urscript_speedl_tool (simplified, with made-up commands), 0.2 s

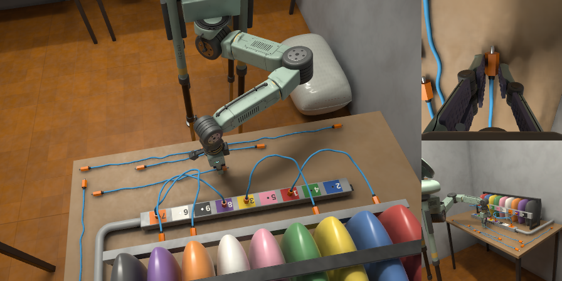R -25 1041 540, 11 99 1, 18 -1 -98, 17. Base. Camera 1078, -5 85 53, 100 5 0

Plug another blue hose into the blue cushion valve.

speedl(in_tool([0.094, -0.089, -0.090, 0.00, 0.00, 0.00]), a=5)
rq_move(254)
set_base([0.000, 0.000, 0.00])
